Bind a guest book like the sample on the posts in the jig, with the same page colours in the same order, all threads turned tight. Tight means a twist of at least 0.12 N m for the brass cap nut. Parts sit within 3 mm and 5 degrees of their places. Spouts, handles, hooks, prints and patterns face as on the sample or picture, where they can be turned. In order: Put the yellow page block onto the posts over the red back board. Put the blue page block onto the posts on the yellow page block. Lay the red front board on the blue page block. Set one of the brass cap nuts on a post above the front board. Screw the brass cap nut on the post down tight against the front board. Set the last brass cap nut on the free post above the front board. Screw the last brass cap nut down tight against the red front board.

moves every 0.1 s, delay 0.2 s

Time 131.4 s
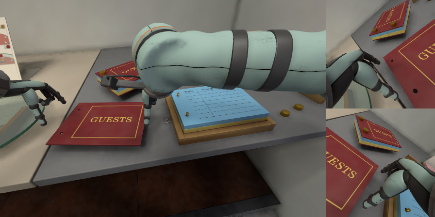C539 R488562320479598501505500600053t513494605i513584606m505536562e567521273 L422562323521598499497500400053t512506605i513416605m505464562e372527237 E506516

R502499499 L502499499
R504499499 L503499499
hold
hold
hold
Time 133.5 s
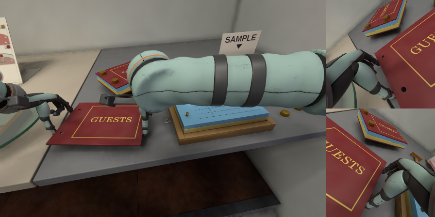C539 R485570320480598501506500600050t508496605i510582605m505536561e565525274 L426570322520598499497500400049t508503604i511419605m505464563e372528239 E506516

R517473502500498501500 L522473500t507499500i504500500
R532473505501497501500 L536472501500498500500t508499501
R544478508501496501500 L549477502500497500500i504501500e519493536
R550483511500495500500 L555483504500496500500t508499501e525492541
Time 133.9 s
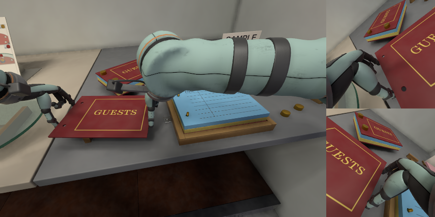C539 R493562322479598501505500600050t508496605i510582605m505536561e573522272 L434562323520598499499500400048t510502604i512418605m505463563e375527245 E506516

R552488511499495500500 L557487504500496499500t509499500e530490541
R552491511500496500500 L557491503500496499500
R552492510500496500500 L557493503501496500500t510499501
R552495510500495500500 L558494503501496500500t510499501i502501501
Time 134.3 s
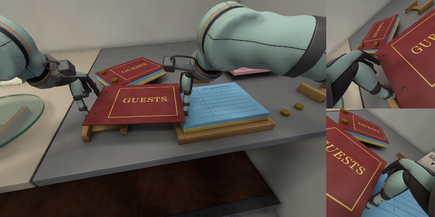C539 R513557326479598500499500600050t508497605i510582605m505536561e586523268 L453557325520598500505499400048t510502604i513419605m505463563e382523256 E506516

R552497510500495501500 L559496502500496499500
R552498511500495501500 L559498503500496499500t511498501
R552500511500495500500 L558500503501496499500
R551502511500496500500 L558502503501496499500
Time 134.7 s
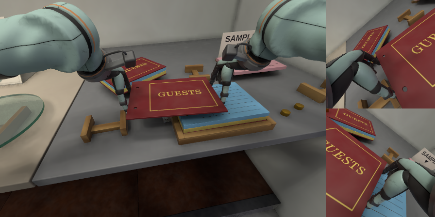C539 R539556332479598498492500600050t507497605i509582605m505536561e603529259 L480555327520598502511499401049t511503604i513419606m505463563e404518274 E506516

R549503510500496500500 L555503503500496499500t508499500i501500500
R539504507501496500500 L545504502500497499500t503499500i500501500m500500499
R526505504501497500500 L532505501501497499500t502499500
R511503502 L517503500m500500498
